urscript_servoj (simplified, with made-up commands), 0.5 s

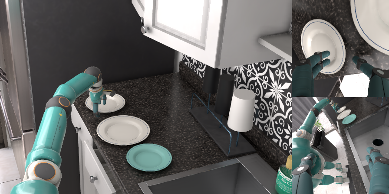R joints 89 58 -20 93 128 -90 79, 467 -86 230, -22 82 -53, 91 -2 -42, 126, tips 0 -75 146, 12 74 147, -12 74 147. L joints 99 101 -105 32 -61 63 -166, 393 866 38, 19 36 -91, -42 -81 -40, 56, tips 0 39 145, 12 -34 147, -12 -33 147. Torso joints 404. Camera 43 -838 1088, 28 82 -49, 95 -30 4
right: servoj([1.5501, 1.0127, -0.3522, 1.6150, 2.2282, -1.5759, 1.3785])
right: rq_move(0)
right: set_thumb([0.000, -0.075, 0.146])
right: set_index([0.012, 0.074, 0.147])
right: set_middle([-0.012, 0.074, 0.147])
left: servoj([1.7338, 1.7680, -1.8311, 0.5628, -1.0604, 1.0933, -2.8981])
left: rq_move(142)
left: set_thumb([0.000, 0.039, 0.145])
left: set_index([0.012, -0.034, 0.147])
left: set_middle([-0.012, -0.033, 0.147])
set_torso([0.404])

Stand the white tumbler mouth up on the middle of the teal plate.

left: servoj([1.7975, 1.7541, -1.8049, 0.4927, -1.1220, 1.1772, -2.9189])
left: rq_move(84)
left: set_thumb([0.000, 0.051, 0.146])
left: set_index([0.012, -0.049, 0.147])
left: set_middle([-0.012, -0.049, 0.147])
